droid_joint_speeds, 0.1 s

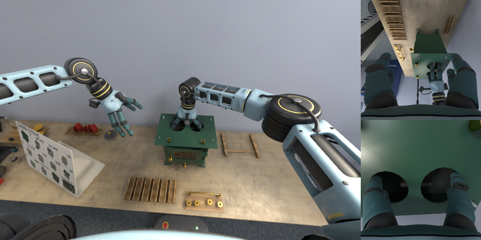R joints 86 6 -101 62 -84 77 145, 524 6 265, -7 6 -100, 0 100 6, 112, tips 17 -82 124, 19 66 133, -19 66 132, -19 -79 125. L joints 118 66 -119 110 -63 69 36, 451 217 391, 0 -37 -93, 100 0 1, 112, tips 18 65 131, 19 -66 131, -19 -66 131, -19 66 131. Torso joints 847. Base. Camera 134 6 783, 64 4 -77, 6 -100 0

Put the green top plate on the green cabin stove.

[0.01, -0.01, 0.01, -0.03, 0.01, 0.01, -0.02, 0.00, -0.003, 0.171, 0.092, 0.000, -0.107, 0.037, 0.000, -0.113, 0.043, 0.000, 0.157, 0.081, 0.00, -0.01, 0.00, 0.00, 0.00, 0.00, 0.00, 0.00, 0.000, 0.000, 0.000, 0.000, 0.000, 0.000, 0.000, 0.000, 0.000, 0.000, 0.000, 0.000, 0.000, 0.000, 0.000, 0.00]
